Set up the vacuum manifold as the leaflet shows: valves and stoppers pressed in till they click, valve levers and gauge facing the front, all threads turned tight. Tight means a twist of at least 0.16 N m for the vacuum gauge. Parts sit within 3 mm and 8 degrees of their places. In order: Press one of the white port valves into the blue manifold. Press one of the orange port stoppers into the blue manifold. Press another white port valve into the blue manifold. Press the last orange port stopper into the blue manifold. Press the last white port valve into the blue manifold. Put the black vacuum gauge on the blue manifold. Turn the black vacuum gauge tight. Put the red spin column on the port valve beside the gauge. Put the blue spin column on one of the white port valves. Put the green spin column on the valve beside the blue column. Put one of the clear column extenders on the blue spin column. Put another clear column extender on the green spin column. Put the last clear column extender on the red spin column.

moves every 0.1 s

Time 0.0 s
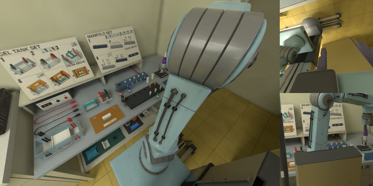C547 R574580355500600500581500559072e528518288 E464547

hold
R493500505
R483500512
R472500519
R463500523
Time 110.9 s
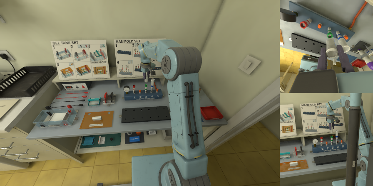C544 R511610399500600499577500564026e534540324 E496544

R501508500
hold
R500501500
hold
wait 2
R501508500
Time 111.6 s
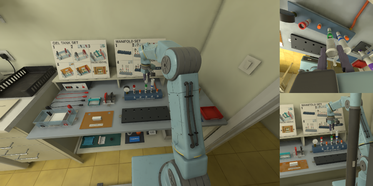C544 R511612399500600500577500564026e534540324 E496544

R501515499
R501515500
R500511500
R500509500
R500509500
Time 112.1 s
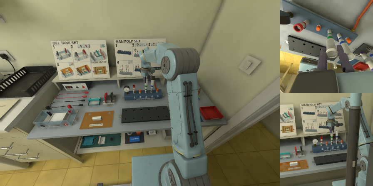C544 R511618399500600500577500564026e534541325 E496544

hold
R500501499
hold
R500500500
hold
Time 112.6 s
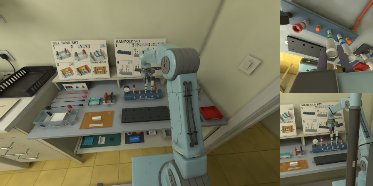C544 R511619399500600500577500564026e534542326 E496544

hold
R499500499500500500510
hold
hold
R500498500
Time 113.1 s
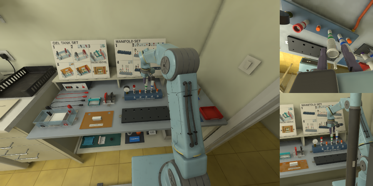C544 R511619399500600500577500564036e534542325 E496544

R499487499
R500475496500501500505
R509476485500504500500
R521486474500507500500
R528501465500510500500
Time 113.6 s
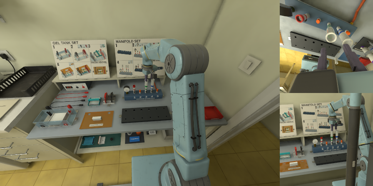C544 R514611395500600500579500561041e537536318 E496544

R530514461500511500500
R532520460500512500500
R532520461500512500500
R532520460500512500500
R532520461500511500500
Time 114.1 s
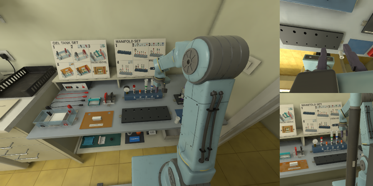C544 R532620372500600500591500540041e543527302 E496544

R532520461500511500500
R531520460500511500500
R531520460500511500500
R531520461499511500500
R531520462499511500500
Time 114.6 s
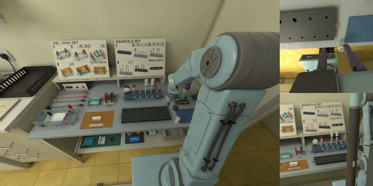C544 R548630352499600501597500523041e547523292 E496544

R529519464500511500500
R520517474500508499500
R511516486500504499500
R505513494
R502507498
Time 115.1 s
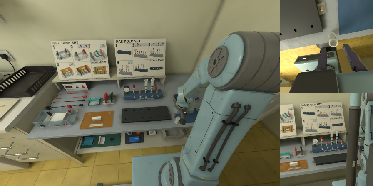C544 R559640339500600500600500509041e550523291 E496544

R500503500
hold
hold
hold
R502510501500500500494
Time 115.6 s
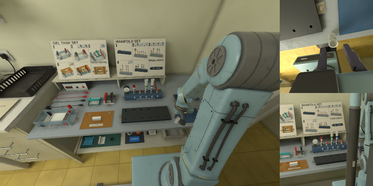C544 R560641339500600501600500509041e550523292 E496544

R503520501
R503521501
R501516500
R501511500
R502505501
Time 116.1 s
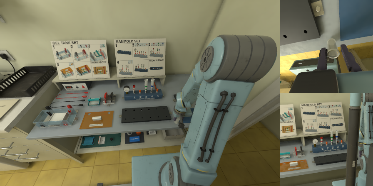C544 R561650339500600500600500509035e552527301 E496544

R502502500
hold
hold
R500499500500500500465
hold
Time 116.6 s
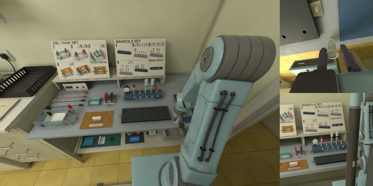C544 R561651339500600500600500509030e553527302 E496544

R500500500
hold
hold
hold
hold
hold
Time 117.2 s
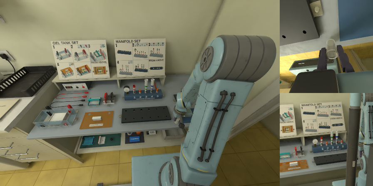C544 R561650339500600501600500509026e553527302 E496544

R497487502
R493475506
R480473516
R467478527
R460480533
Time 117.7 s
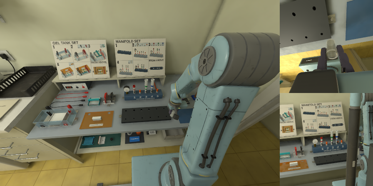C544 R553640346500600500600500509026e548524295 E496544

R460481533
R461481534
R460481534
R459481533
R460481533
